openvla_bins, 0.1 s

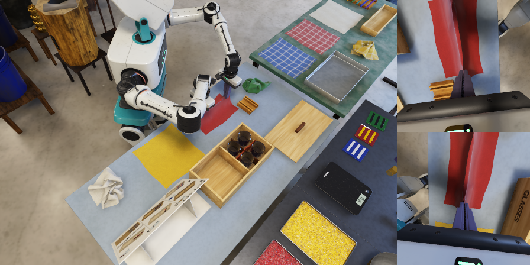R 12 -92 1407, -3 54 84, 70 62 -37, 2. L 156 -210 1491, -3 54 84, -69 -62 37, 2. Base. Camera 1211, 4 -54 -84

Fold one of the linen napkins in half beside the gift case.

125 121 124 128 128 128 0 125 121 124 128 128 128 5 128 128 128
